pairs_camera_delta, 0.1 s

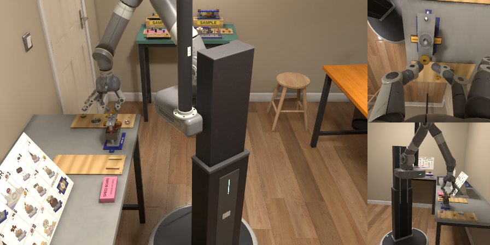R -353 -73 1757, 1 84 54, -100 0 2, 18, tips 0 -25 176, 30 123 158, 0 17 177, -30 125 157. Base. Camera 1863, -1 -84 -54

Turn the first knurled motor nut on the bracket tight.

position x=+5 y=+8 z=-14 rotation rx=+0.0 ry=-0.2 rz=+0.3 grip=+1 thumb thumb_x=+0 thumb_y=+2 thumb_z=-1 index index_x=+0 index_y=+2 index_z=-1 middle middle_x=+0 middle_y=+4 middle_z=+1 ring ring_x=+0 ring_y=+0 ring_z=+0 | base forward=+0 left=+0 turn_left=+0.0
